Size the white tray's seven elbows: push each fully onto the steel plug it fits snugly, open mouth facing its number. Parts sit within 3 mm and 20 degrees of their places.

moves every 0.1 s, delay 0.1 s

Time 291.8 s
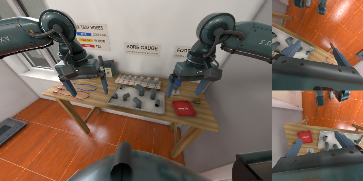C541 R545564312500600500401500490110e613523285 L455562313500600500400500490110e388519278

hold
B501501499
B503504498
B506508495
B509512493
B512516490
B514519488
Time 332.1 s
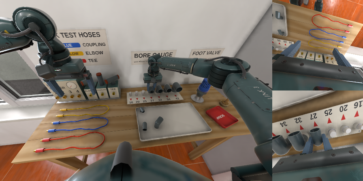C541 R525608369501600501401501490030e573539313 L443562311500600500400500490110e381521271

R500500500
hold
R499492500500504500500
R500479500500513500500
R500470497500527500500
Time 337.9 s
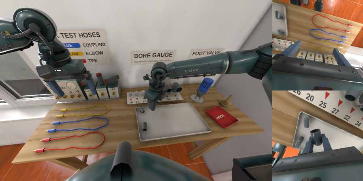C541 R522602329500600499565501576028e590525305 L443562311500600500400500490110e381522271

R493498527500443500500e487504507
R493498528500442500500e485503507
R493498528500443501500e485505507
R493498527500444501500
R493498527501443500500
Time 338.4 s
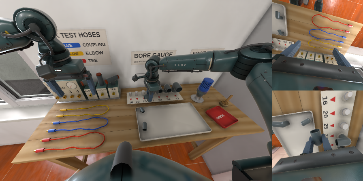C541 R518601344500600499468501595028e583528309 L443562311500600500400500490110e381522271

R493499527501443500500
R492499528500443500500
R493500528500445500500
R492501529501447500500
R493504529501459500500
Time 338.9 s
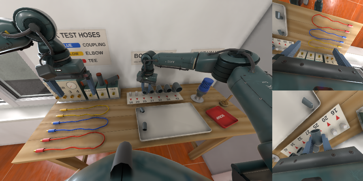C541 R514600359501600500403501523028e573533313 L443562311500600500400500490110e381522271

R494506526500474500500
R497505516500487500500
hold
hold
hold
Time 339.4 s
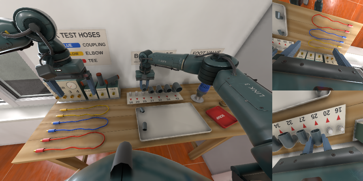C541 R512602368501600500401501489028e564537315 L443562311500600500400500490110e381522271

R499503500
R499507500
R499510500501500500500
R500510500
R500511500
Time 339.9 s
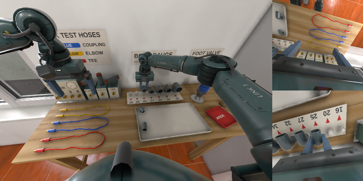C541 R512605368500600501401501489028e563538315 L443562311500600499400500490110e381522271

R500514500
R500520500
R500524500
R500527500e496508501
R500530500e497510500
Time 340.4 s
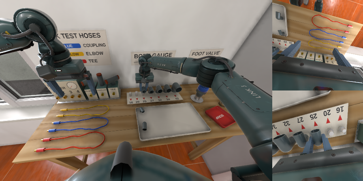C541 R512607369500600502401501489028e563539316 L443562312500600500400500490110e381522272

hold
R500525500
hold
hold
R500526501
R500529501
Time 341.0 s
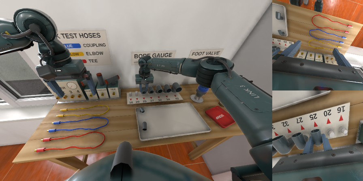C541 R512609369501600502401501489028e563540316 L443562312500600500400500490110e381522272

R500528501
hold
hold
R500517500
R500507500
R500502500
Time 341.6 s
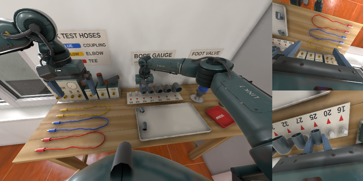C541 R512609368501600501401501489028e563540315 L443562311500600500400500490110e381522272

R500499500
hold
R500498500
hold
hold
R500500500500500500500
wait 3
R500500500500500500511
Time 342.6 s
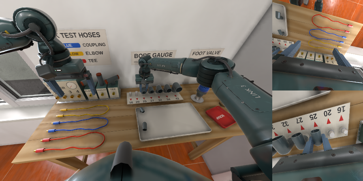C541 R512609368501600501401501489028e563539315 L443562311500600500400500490110e381522271

hold
hold
hold
R501497496
R501487488499500500500
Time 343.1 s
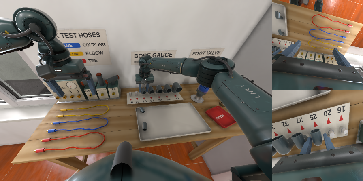C541 R512609368501600501401501489039e563539315 L443562311500600500400500490110e381522271

R502478475499501500500
R501476460500504500500
R500481447500505500500
R498492440499505500500
R497502438499506500494
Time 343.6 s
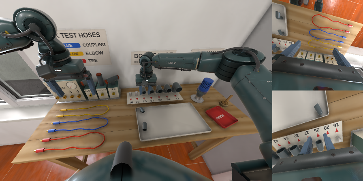C541 R512599349501600501400501494039e575532312 L443562311500600499400500490110e381522271

R496508437499506500500e515495494
R496511437499505500500e509496496
R496513437499505500500
R496514444500505500500
R497515459
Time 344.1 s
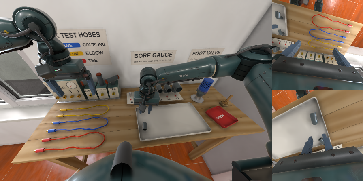C541 R510603316500600501400500504033e582529309 L443562311500600500400500490110e381522271

R498513475499501500500
R500507489
R500502497
hold
hold
hold
